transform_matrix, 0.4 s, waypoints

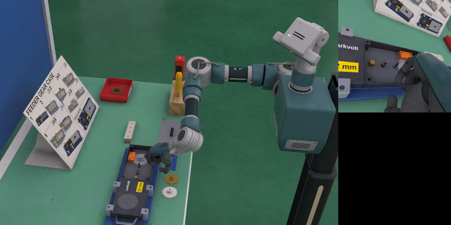R 529 113 69, 9 4 -99, 86 -51 5, 12, tips 17 28 106, 18 66 108, 6 43 74, -10 40 66, -22 39 60. Base. Camera 400 1291 1236, 6 -79 -60, -99 -10 3
matrix: 0.507 0.857 0.090 0.529 0.858 -0.512 0.045 0.113 0.084 0.055 -0.995 0.069; gripper: 0.012; thumb: 0.017 0.028 0.106; index: 0.018 0.066 0.108; middle: 0.006 0.043 0.074; ring: -0.010 0.040 0.066; little: -0.022 0.039 0.060
base: 0.000 0.000 0.000

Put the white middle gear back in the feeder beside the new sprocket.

matrix: 0.097 0.995 0.020 0.486 0.995 -0.097 0.018 0.148 0.020 0.018 -1.000 0.066; thumb: 0.017 0.027 0.105; index: 0.017 0.067 0.107; ring: -0.010 0.040 0.065; little: -0.021 0.039 0.059
